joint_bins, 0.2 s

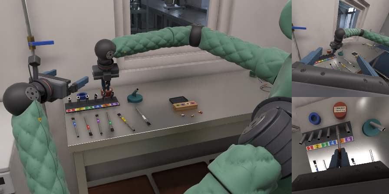R joints 97 23 -92 95 -101 96 109, 832 4 116, 25 -19 -95, -61 -79 0, 8. L joints 34 41 3 114 -66 71 -35, 703 307 299, 27 -96 -7, -96 -26 -8, 110. Torso joints 551. Camera 41 836 618, 51 -74 -44, -83 -56 0

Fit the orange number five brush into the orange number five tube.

126 129 127 125 126 125 125 1 128 128 128 128 128 128 128 255 128
